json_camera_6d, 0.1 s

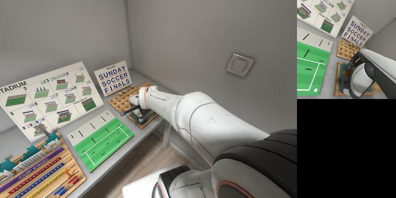R -67 102 752, 1 72 69, -42 -63 66, 14, tips 23 42 153, 25 91 154, 9 64 89, -13 61 79, -32 60 72. Camera 637, 0 -72 -70
{"arm": {"position": [-0.067, 0.102, 0.752], "rotation": [-0.910, 0.295, -0.293, -0.415, -0.628, 0.658], "gripper": 0.014, "thumb": [0.023, 0.042, 0.153], "index": [0.025, 0.091, 0.154], "middle": [0.009, 0.064, 0.089], "ring": [-0.013, 0.061, 0.079], "little": [-0.032, 0.060, 0.072]}}

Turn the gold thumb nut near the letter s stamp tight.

{"arm": {"position": [-0.067, 0.102, 0.752], "rotation": [-0.855, 0.361, -0.373, -0.519, -0.593, 0.616], "gripper": 0.014, "thumb": [0.023, 0.043, 0.153], "index": [0.025, 0.091, 0.155], "middle": [0.009, 0.063, 0.093], "ring": [-0.014, 0.061, 0.081], "little": [-0.031, 0.060, 0.073]}}
